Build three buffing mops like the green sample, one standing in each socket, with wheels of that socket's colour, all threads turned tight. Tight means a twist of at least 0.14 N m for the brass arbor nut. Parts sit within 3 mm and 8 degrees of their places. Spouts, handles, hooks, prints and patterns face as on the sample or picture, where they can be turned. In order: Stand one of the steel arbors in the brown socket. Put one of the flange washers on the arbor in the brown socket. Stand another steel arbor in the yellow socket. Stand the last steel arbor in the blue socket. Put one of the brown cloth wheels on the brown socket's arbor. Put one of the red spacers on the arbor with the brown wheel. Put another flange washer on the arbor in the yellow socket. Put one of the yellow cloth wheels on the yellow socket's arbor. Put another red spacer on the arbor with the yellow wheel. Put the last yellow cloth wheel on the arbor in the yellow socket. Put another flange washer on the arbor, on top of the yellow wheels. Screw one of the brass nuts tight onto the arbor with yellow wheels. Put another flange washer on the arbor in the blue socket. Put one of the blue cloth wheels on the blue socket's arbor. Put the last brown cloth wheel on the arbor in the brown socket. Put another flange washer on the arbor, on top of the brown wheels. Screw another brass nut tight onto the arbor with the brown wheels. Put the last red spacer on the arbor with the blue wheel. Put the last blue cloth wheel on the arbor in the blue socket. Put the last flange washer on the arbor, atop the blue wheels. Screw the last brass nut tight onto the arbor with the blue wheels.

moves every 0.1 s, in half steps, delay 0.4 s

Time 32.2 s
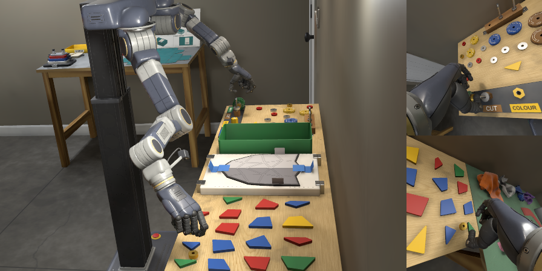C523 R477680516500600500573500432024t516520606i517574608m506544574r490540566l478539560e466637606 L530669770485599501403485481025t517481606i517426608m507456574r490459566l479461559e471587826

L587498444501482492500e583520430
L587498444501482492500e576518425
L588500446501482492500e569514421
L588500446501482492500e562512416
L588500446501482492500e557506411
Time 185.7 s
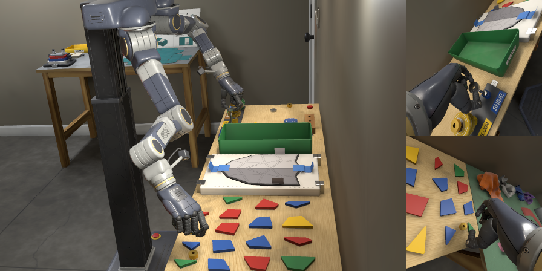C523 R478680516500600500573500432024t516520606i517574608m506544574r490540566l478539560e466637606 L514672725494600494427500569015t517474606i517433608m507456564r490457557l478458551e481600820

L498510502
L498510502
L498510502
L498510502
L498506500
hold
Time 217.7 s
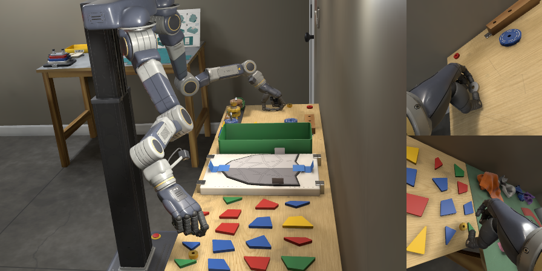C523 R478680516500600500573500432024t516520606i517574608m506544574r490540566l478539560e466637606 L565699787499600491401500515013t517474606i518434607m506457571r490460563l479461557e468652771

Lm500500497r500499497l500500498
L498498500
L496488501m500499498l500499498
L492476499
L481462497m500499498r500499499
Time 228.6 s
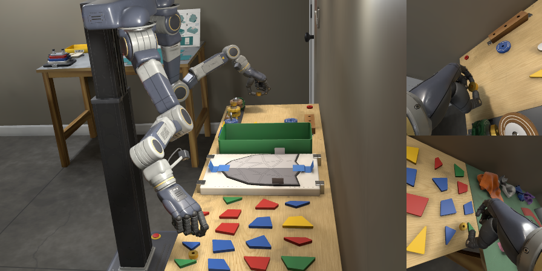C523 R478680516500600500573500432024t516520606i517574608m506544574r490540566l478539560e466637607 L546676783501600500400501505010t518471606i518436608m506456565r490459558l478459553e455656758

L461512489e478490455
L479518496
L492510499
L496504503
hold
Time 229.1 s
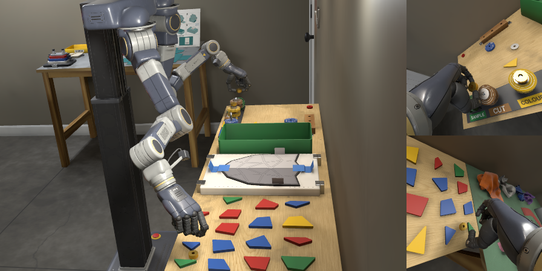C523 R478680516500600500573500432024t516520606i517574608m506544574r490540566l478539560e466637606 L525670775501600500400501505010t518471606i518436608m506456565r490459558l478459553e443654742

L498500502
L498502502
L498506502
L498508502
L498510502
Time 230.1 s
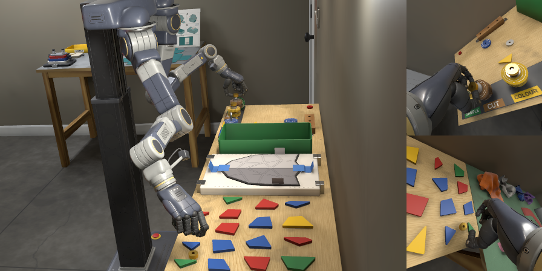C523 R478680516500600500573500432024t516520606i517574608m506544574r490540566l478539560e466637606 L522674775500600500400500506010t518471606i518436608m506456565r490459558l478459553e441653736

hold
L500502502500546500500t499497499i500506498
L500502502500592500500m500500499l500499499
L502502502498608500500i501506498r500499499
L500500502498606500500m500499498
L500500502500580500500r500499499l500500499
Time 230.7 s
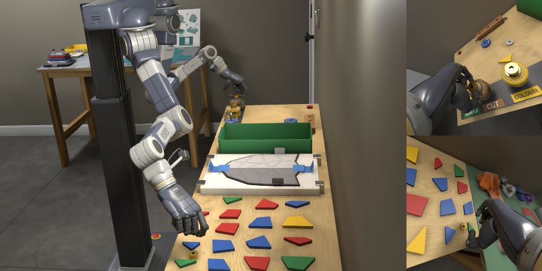C523 R478680516500600500573500432024t516520606i517574608m506544574r490540566l478539560e466637607 L522675774500600500401500510010t518471606i518436607m506456565r490458558l478459553e440653736

L500500500500552500500
L498500500500542500500
L498500500498538500500
L500500500498536500500e513494540
L500500500500532500500e501492549
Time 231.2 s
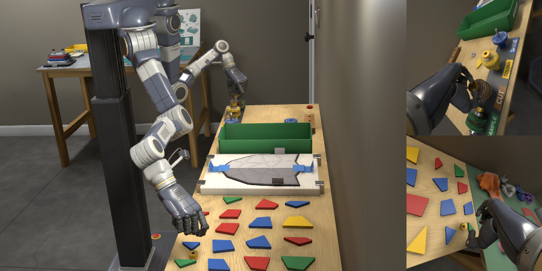C523 R478680516500600500573500432024t516520606i517574608m506544574r490540566l478539560e466637607 L523675774500600500443500582010t518471606i518437607m506455563r490457557l478458551e455656757

L498502502500518500500
hold
L498500500
L498500500500500500500
Li501504499
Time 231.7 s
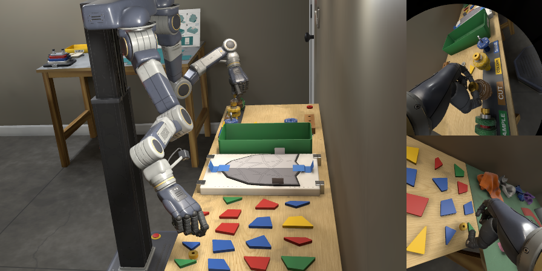C523 R478680516500600500573500432024t516520606i517574608m506544574r490540566l478539560e466637606 L523675774500600500473500596011t518471607i518437607m506455563r490457556l478458551e459654768

Lt500499500i500501500
Lt500501500i500499500
Lt500503501i500498500
Lt500504501i500497499
Lt499503500
L498500502
Li499498501m500501505r500502504l501502504
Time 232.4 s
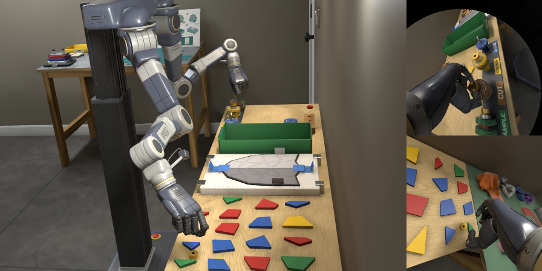C523 R478680516500600500573500432024t516520606i517574608m506544574r490540566l478539560e466637606 L523675774500600500474500597013t518472607i518435608m506455563r490457556l478458551e459654769

L501500508t500500499m500502507r500501504l500501503
L514498524m500502507r500501505l501502506
L518498531500496500500m500500506r500500502l500500503
L497500517500482500500m500500504r500500502l500500503
L474500501500468500500i500501499r500500502l500500502
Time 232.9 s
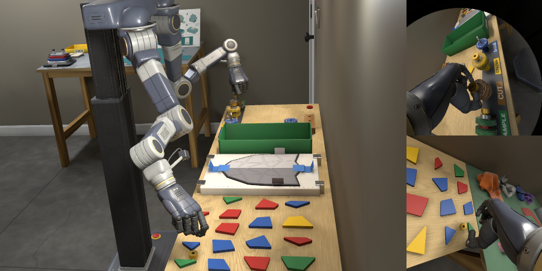C523 R478680516500600500573500432024t516520606i517574608m506544574r490540566l478539560e466637606 L523675774500600500474500597017t517475607i518432608m506455565r490458558l478460553e459654769

L464498492500462498500
L462500493500462500500r500500502
L463500497500464500500i501505498r500501501
L475500494500464500500i501506498r500501501l501500501
L510500468500462500500i501507498r500501501
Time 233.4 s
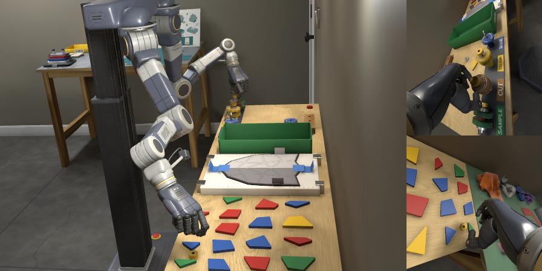C523 R478680516500600500573500432024t516520606i517574608m506544574r490540566l478539560e466637606 L522675778500600500458500591018t517475606i517428609m506457573r490458563l478460558e458654768

L539500454500462500500
L537500481500464500500i500500501
L527500513500464500500i500498501m500500501r500500501
L521500527500464498500
L519500529500464498500
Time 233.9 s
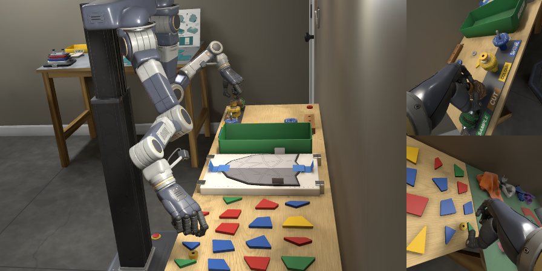C523 R477680516500600500573500432024t516520606i517574608m506544574r490540566l478539560e466637606 L520675772500600500429500570016t517475606i517433607m506457573r490459565l479461559e451656751

L523500526500462498500t496498500
L514502524500464500500t495497499
L474502525500468500500t495495498
L443500522500474500500t498496498
L455500498500486500500t500499499e487488441
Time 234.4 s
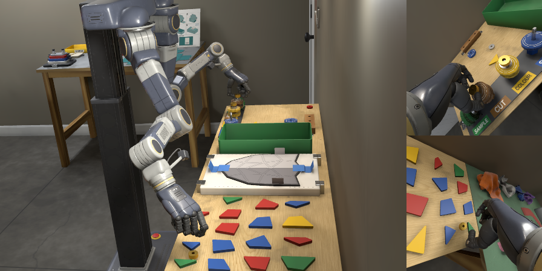C523 R477680516500600500573500432024t516520606i517574608m506544574r490540566l478539560e466637607 L526675775500600500409500541019t521478607i517432608m506457574r490459566l479460559e449656748

L478498478t501501500
L488500476t502501501
L487502474
L479502475
L486502478i501507498
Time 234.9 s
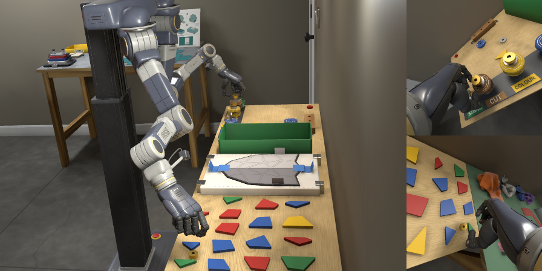C523 R478680516500600500573500432024t516520606i517574608m506544574r490540566l478539560e466637607 L519675777500600500402500519015t516474606i517431608m506457574r490459566l479460559e446654737

L523500480i501509498
L552500487i501507498
L542502509i500501500
L519502527i500498501
L507500529
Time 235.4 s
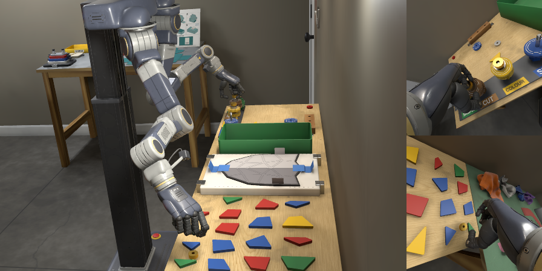C523 R477680516500600500573500432024t516520606i517574608m506544574r490540566l478539560e466637606 L520675770500600500402500519016t517475607i517432607m506457574r490459566l479460559e443652731

L509498529t497500499
L517500527
L511502528
L475502533t493496498
L450502527t492494497
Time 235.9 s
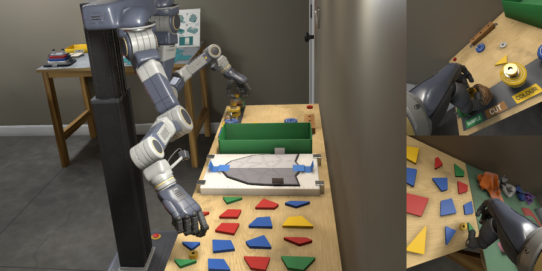C523 R477680516500600500573500432024t516520606i517574608m506544574r490540566l478539560e466637607 L526675774499600499402500520017t522476607i517432608m506457574r490459566l479460559e445654740

L461502497
L479498475t500499500
L487498472t502501501
L485500474i500501499
L478502478i501504498
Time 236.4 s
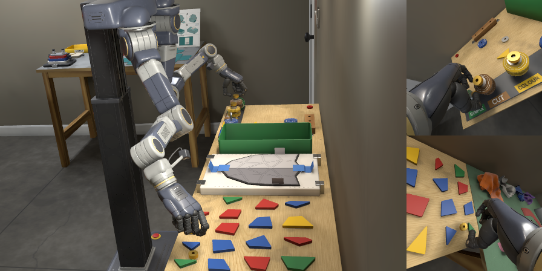C523 R478680517500600500573500432024t516520606i517574608m506544574r490540566l478539560e466637607 L520675779500600500402500519016t516474606i517431608m506457574r490459566l479460559e446654739

L485502482i501507497e495490470
L525500481i502509497
L555500488i501507498
L540500509i500501500
L517500527i499498501
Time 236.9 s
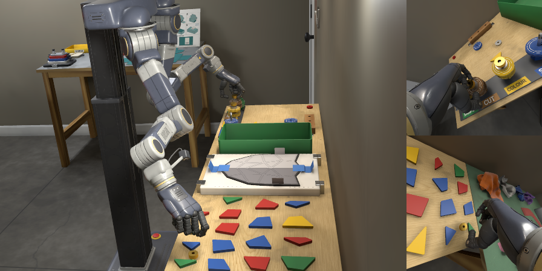C523 R478680516500600500573500432024t516520606i517574608m506544574r490540566l478539560e466637606 L517675772500600500402500519019t517475606i516426609m506457574r490459566l479460559e443652731

L507500529
L509500529t498500500
L517500527t495499500
L511502528t494498499
L477504531t493496498
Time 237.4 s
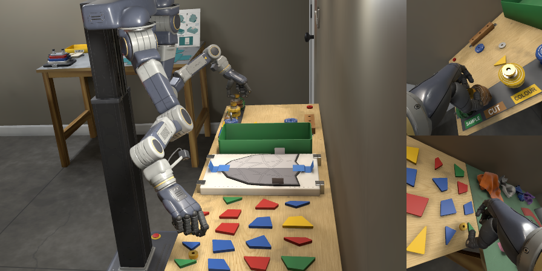C523 R478680516500600500573500432024t516520606i517574608m506544574r490540566l478539560e466637607 L525675773499600499402500520017t520476607i517432607m506457574r490459566l479460559e445654738

L452504525t492494497
L459500497t497497499
L479498475t500499500
L487498472t502501500
L483500475t502501500i500501500
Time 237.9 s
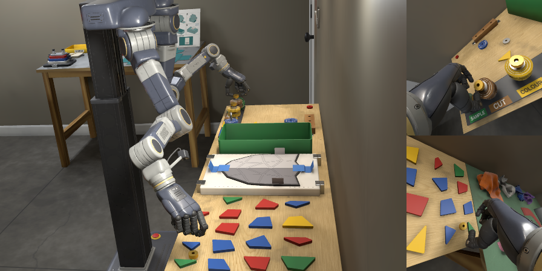C523 R478680516500600500573500432024t516520606i517574608m506544574r490540566l478539560e466637607 L523675779500600500402500519017t517475606i517432607m506457574r490459566l479460559e447655741

L478502478i501504499
L484502489i501507498
L514500508i501509498
L536500520i501508498
L528500517
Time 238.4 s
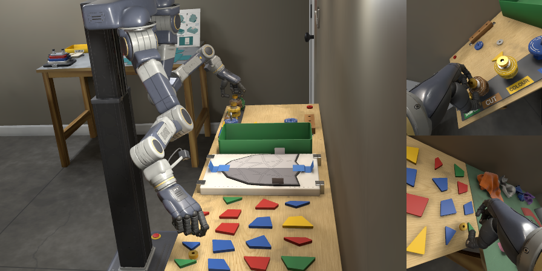C523 R478680516500600500573500432024t516520606i517574608m506544574r490540566l478539560e466637606 L518675773500600500402500519019t517474606i516425609m506457574r490459566l479460559e444652732

hold
L500500500i500498500
hold
Li500497501
hold
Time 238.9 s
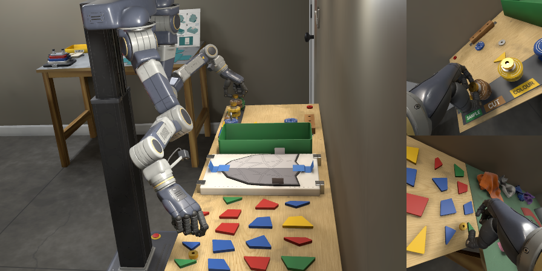C523 R478680516500600500573500432024t516520606i517574608m506544574r490540566l478539560e466637607 L522675775500600500402500519014t517474606i518434607m506457574r490459566l479460559e445653737

L506500489
L515500469e494496487
L515500479
L508500511
L505500528
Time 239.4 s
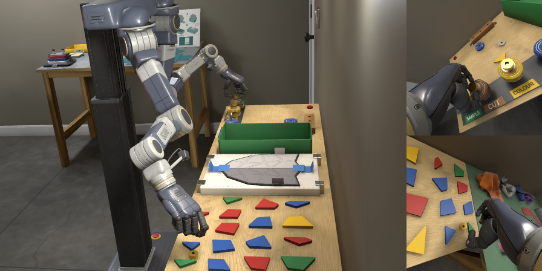C523 R478680516500600500573500432024t516520606i517574608m506544574r490540566l478539560e466637606 L522675774500600500402500519016t517474606i518431608m506457574r490459566l479460559e445653736

L508500531
L514500530
L519500529t494499500
L495502529t493498500
L457504532t490496499
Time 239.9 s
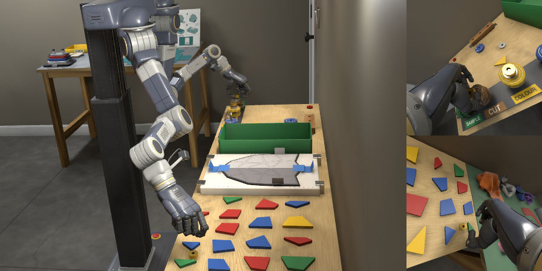C523 R477680516500600500573500432024t516520606i517574608m506544574r490540566l478539560e466637607 L525675773500600499402500520017t520475606i518431608m506457574r490459566l479460559e445654738

L453504512t492495498
L473498485t499499499
L485498472t502500500
L487498472t503501500
L481500475i500503499
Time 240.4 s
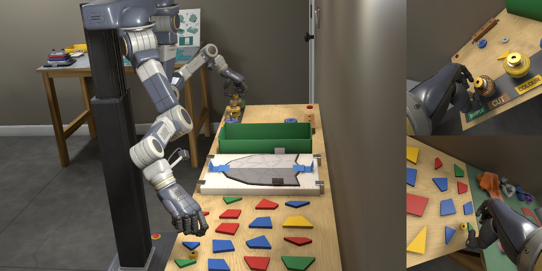C523 R478680516500600500573500432024t516520606i517574608m506544574r490540566l478539560e466637607 L521676779500600500402500519017t516475607i518431608m506457574r490459566l479460559e447654739

L476502480i501507498
L503502481i501508497
L547500481i501508497
L553500499i500503499
L526500522i500499501
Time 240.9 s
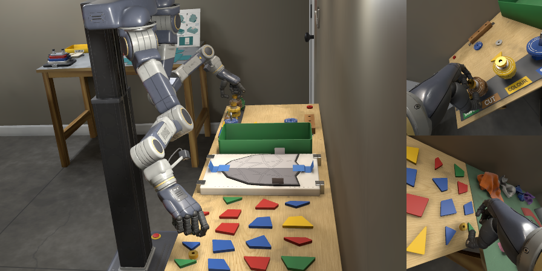C523 R478680516500600500573500432024t516520606i517574608m506544574r490540566l478539560e466637607 L518675773500600500402500519019t517475606i516425609m506457574r490459566l479460559e444652731

L509500529
L507498529
L513500528
L521500527t495498499
L495502529
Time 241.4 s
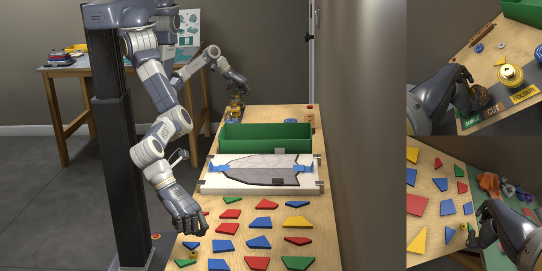C523 R478680516500600500573500432024t516520606i517574608m506544574r490540566l478539560e466637607 L525675772499600500402500520016t518475606i517433607m506457574r490459566l479460559e445653737

L457504532
L453502512t494495497e497492452
L473498485t499499500
L485498472t501500500
L485498472t502501501
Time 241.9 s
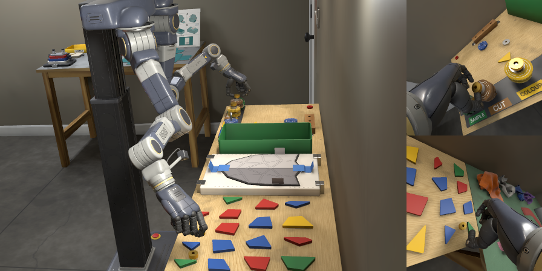C523 R477680516500600500573500432024t516520606i517574608m506544574r490540566l478539560e466637607 L524675778500600500402500519017t518476607i517432608m506457574r490459566l479460559e447655742

L479502475
L476502480
L503502483i501508498
L547500481i501508498
L552500497i500502499
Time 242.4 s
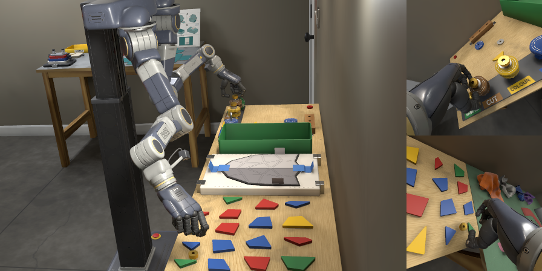C523 R478680516500600500573500432024t516520606i517574608m506544574r490540566l478539560e466637607 L518675774500600500402500519018t517474606i516426609m506457574r490459566l479460559e445652732

L526502522i500499500
L510500531
L507498529
L513500526
L521500527t495498499
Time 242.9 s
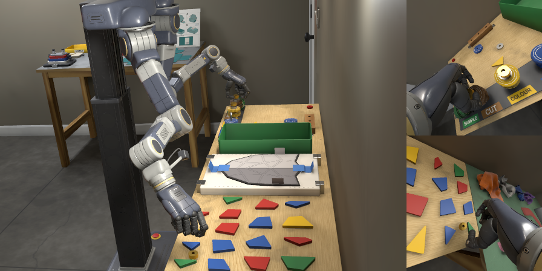C523 R477680516500600500573500432024t516520606i517574608m506544574r490540566l478539560e466637607 L525675771500600500402500520015t517474606i517433607m506457574r490459566l479460559e444653734

L497502529
L457502532
L451502513t493495497
L473500485t499499499
L485498472t501500500
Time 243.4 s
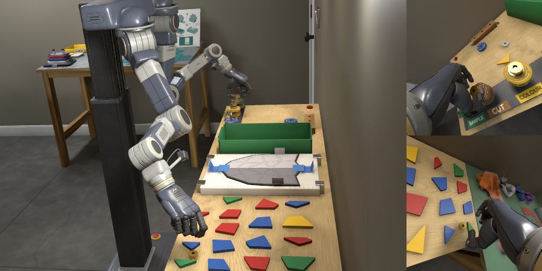C523 R477680516500600500573500432024t516520606i517574608m506544574r490540566l478539560e466637607 L525675777500600500402500519019t521478608i517432607m506457574r490459566l479460559e447655742

L485498472t502501501e493488463
L481500475e495488460
L476502480
L503502481i501508498
L545500482i501508498
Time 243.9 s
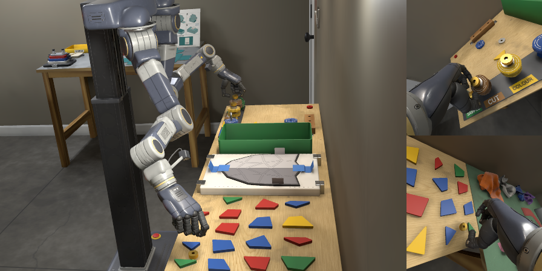C523 R478680516500600500573500432024t516520606i517574608m506544574r490540566l478539560e466637607 L519675776500600500402500519017t516474606i516428609m506457574r490459566l479460559e446653733

L553500499i500502500
L526502522i500499501
L511500528
L507498529
L513500528i500499500
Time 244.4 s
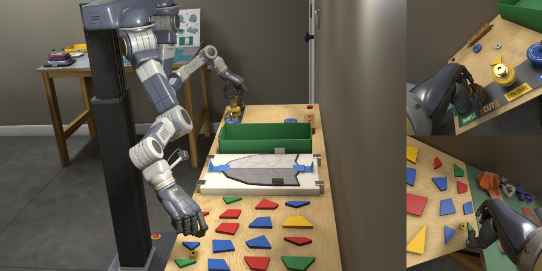C523 R477680516500600500573500432024t516520606i517574608m506544574r490540566l478539560e466637606 L523675769500600500402500520015t517475607i517434607m506457574r490459566l479460559e444652731

L521500527t495498499
L502502514
L473502497t492495497
L470502489t493494497
L482500493t496496498
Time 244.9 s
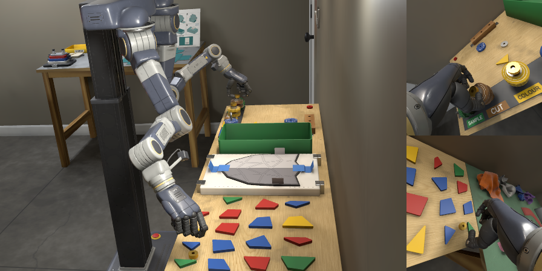C523 R477680516500600500573500432024t516520606i517574608m506544574r490540566l478539560e466637607 L526675775499600500402500519019t523478608i517432608m506457574r490459566l479460559e447654740

Lt501500500
hold
Lt503502501
L498500502
L495500507
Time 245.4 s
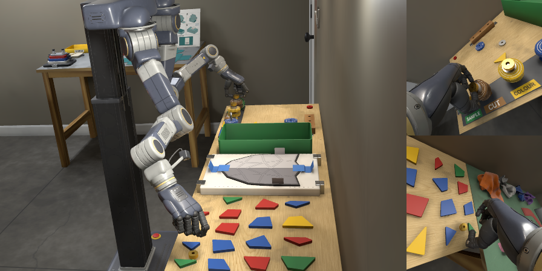C523 R478680516500600500573500432024t516520606i517574608m506544574r490540566l478539560e466637607 L522675774500600500402500519014t514473605i517431608m506457574r490459566l479460559e446653735

L487500527
L482500536
L486500511
L491500481
L491500473e493490463
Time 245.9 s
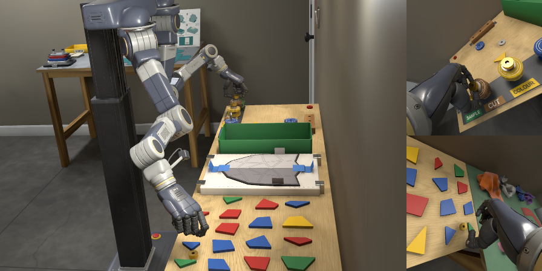C523 R478680516500600500573500432024t516520606i517574608m506544574r490540566l478539560e466637607 L521675775500600500402500520016t517475606i517431608m506457574r490459566l479460559e446653735

L487500472i500502499
L477500476
L484502480i501507498
L525502481i502509497
L555500488i501507498
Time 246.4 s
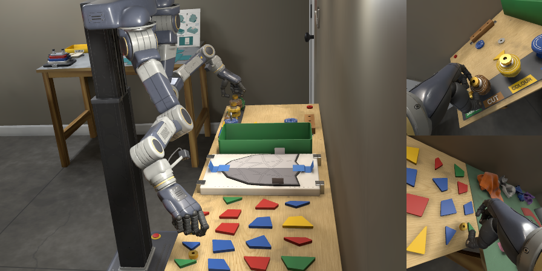C523 R478680516500600500573500432024t516520606i517574608m506544574r490540566l478539560e466637607 L519675774500600500402500519019t517475606i516426609m506457574r490459566l479460559e446652730

L540500509i500501500
L517500525i500498501
L507500529
L509500529
L517500527t495498499
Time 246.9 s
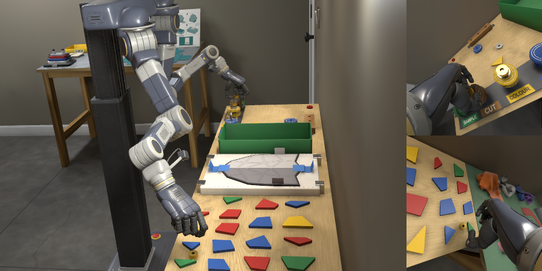C523 R477680516500600500573500432024t516520606i517574608m506544574r490540566l478539560e466637607 L524675770500600500402500520015t517475606i518434607m506457574r490459566l479460559e445652732

L513502528
L477502531t493495498
L451502523t492494497i499500500
L459502495t498498499
L479498473t501500500
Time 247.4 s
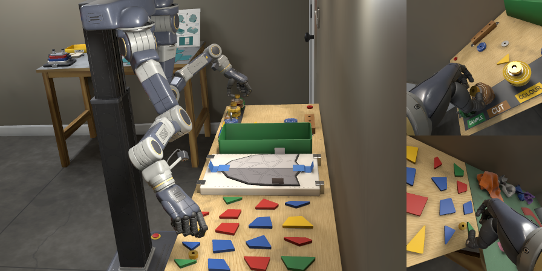C523 R477680516500600500573500432024t516520606i517574608m506544574r490540566l478539560e466637607 L526675776500600500402500519020t523479608i518432608m506457574r490459566l479460559e447655741

L487498472t502501501e495490462
L485500474
L478502480t501501500i501505499
L485502482i501507498
L525500481i501509498
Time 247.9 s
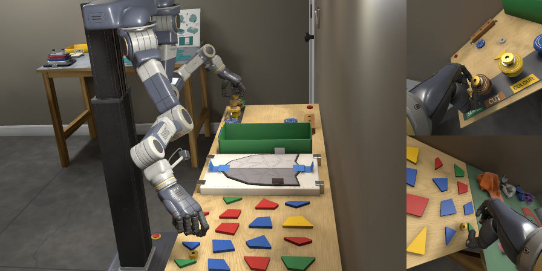C523 R478680516500600500573500432024t516520606i517574608m506544574r490540566l478539560e466637607 L519675776501600500402501519016t516474606i517429609m506457574r490459566l479460559e447653733

L554500486i501507498
L540502509i500501499
L517502527i500498500
L508500531
L509498529
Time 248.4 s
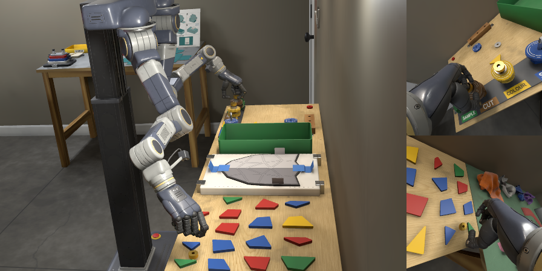C523 R477680516500600500573500432024t516520606i517574608m506544574r490540566l478539560e466637606 L523675770500600500402500520015t517475606i517434607m506457574r490459566l479460559e446652732

L517500527t495498500
L511502528
L475502533
L452504525t492494497
L461502497t498498499
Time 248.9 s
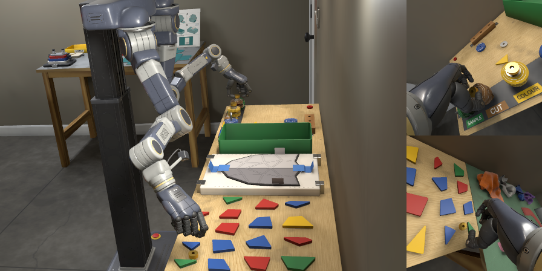C523 R477680516500600500573500432024t516520606i517574608m506544574r490540566l478539560e466637607 L526675774500600500402500520019t523478607i517432607m506457574r490459566l479460559e447654739

L479498473t501500500
L486498470
L486500476i500501500
L478500480i500504499
L485502482i501507499
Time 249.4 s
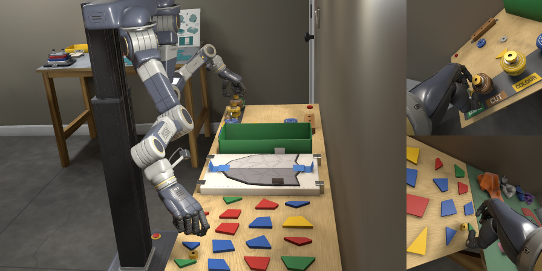C523 R478680516500600500573500432024t516520606i517574608m506544574r490540566l478539560e466637607 L520676778500600500402500519015t515474606i517431607m506457574r490459566l479460559e448653735

L523502482i501509498
L555500488i501507498
L542500509i500501500
L517500527i500498501
L507500529i500498501
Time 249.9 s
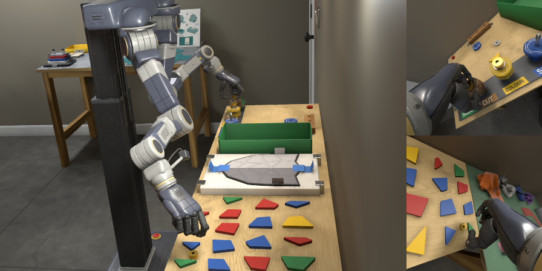C523 R478680516500600500573500432024t516520606i517574608m506544574r490540566l478539560e466637606 L518676771500600500402500519017t517475607i517430608m506457574r490459566l479460559e445650727

L509500529
L517500527t495499499
L512502530
L475502533
L450502525t492494497
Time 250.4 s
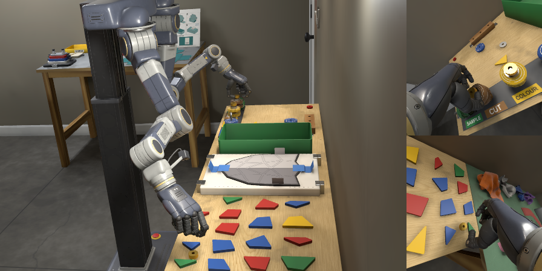C523 R477680516500600500573500432024t516520606i517574608m506544574r490540566l478539560e466637607 L526675773500600499402500520017t522476607i517432608m506457574r490459566l479460559e447654737

L461502497t497497499
L481498475t500499500
L487498472t501501501
L484500477i500501499
L478502480
